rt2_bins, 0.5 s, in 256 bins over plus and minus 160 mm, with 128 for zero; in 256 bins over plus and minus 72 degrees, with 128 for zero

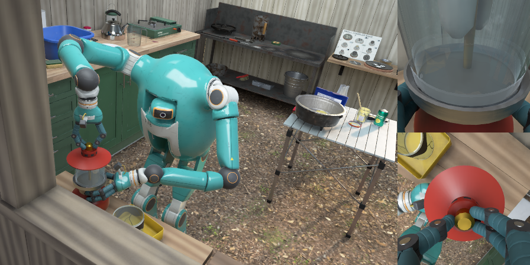R 524 -22 270, -1 0 -100, 58 -81 0, 20, tips 0 -20 146, 12 16 146, -12 18 147. L 523 -18 83, 62 -74 -26, -77 -64 -1, 79, tips 0 49 145, 12 -43 147, -12 -52 147. Base. Camera 1249 728 912, -79 -38 -48, -49 86 13

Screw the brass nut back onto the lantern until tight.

0 113 115 165 131 120 131 153 128 115 128 128 143 128 128 140 128 127 129 128 128 128 128 30 128 140 128 128 112 128 128 113 127 128 128 128
